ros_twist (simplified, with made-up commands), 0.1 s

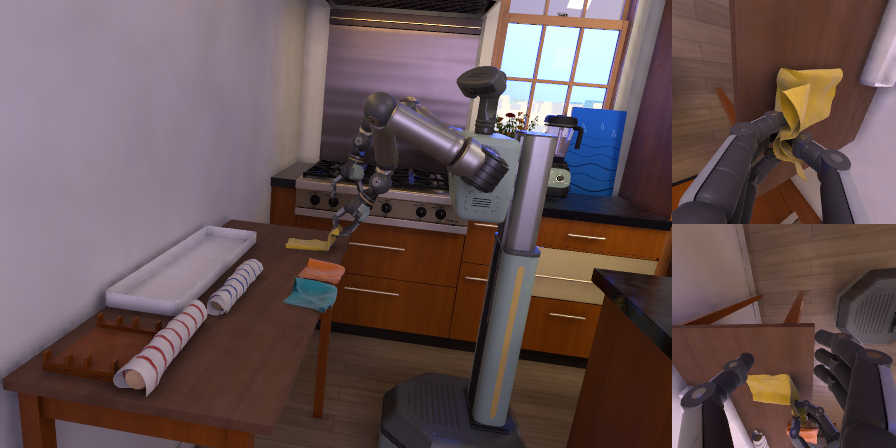R 518 -193 136, 19 9 -98, -98 1 -19, 70, tips 0 -45 145, 23 43 146, 0 43 146, -23 43 147. L 508 28 62, 57 -1 -82, 82 5 57, 0, tips 0 8 145, 23 5 145, 0 -8 149, -23 5 144. Base. Camera 317 1675 545, 12 -96 -27, -99 -14 8

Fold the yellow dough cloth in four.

right_twist: {linear: {x: 0.000, y: 0.000, z: 0.000}, angular: {x: 0.00, y: 0.00, z: 0.00}}
right_gripper: {position: 0.070}
right_thumb: {thumb_x: 0.000, thumb_y: 0.000, thumb_z: 0.000}
right_index: {index_x: 0.000, index_y: 0.000, index_z: 0.000}
right_middle: {middle_x: 0.000, middle_y: 0.000, middle_z: 0.000}
right_ring: {ring_x: 0.000, ring_y: 0.000, ring_z: 0.000}
left_twist: {linear: {x: 0.063, y: 0.010, z: 0.035}, angular: {x: -0.04, y: 0.33, z: -0.05}}
left_gripper: {position: 0.000}
left_thumb: {thumb_x: 0.000, thumb_y: 0.000, thumb_z: 0.000}
left_index: {index_x: 0.000, index_y: 0.000, index_z: 0.000}
left_middle: {middle_x: 0.000, middle_y: 0.000, middle_z: 0.000}
left_ring: {ring_x: 0.000, ring_y: 0.000, ring_z: 0.000}
cmd_vel: {linear: {x: 0.000, y: 0.000}, angular: {z: 0.00}}
